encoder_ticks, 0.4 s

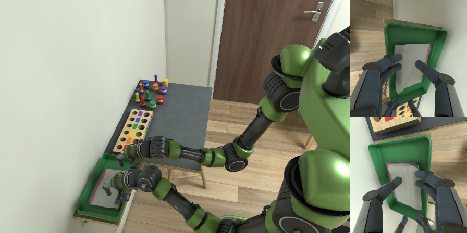R joints -19 14 103 -21 -54 -159, 665 -72 78, 42 0 -91, -91 -1 -42, 26, tips 0 -22 146, 12 21 146, -12 21 146. L joints -19 14 103 -22 -54 -158, 667 73 78, 43 0 -90, 90 0 43, 27, tips 0 22 145, 12 -21 146, -12 -21 147. Torso joints 506. Base. Camera 316 559 1045, 14 -71 -69, -98 -20 0
1830,2205,3217,1807,1428,237,26,0,-22,146,12,21,146,-12,21,146,1828,2207,3214,1796,1429,247,27,0,22,145,12,-21,146,-12,-21,147,506,0,0,2048

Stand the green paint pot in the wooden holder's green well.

1833,2196,3298,1831,1354,205,26,0,-22,146,12,21,146,-12,21,146,1819,2183,3302,1795,1383,229,26,0,22,145,12,-21,147,-12,-22,146,506,0,0,2048
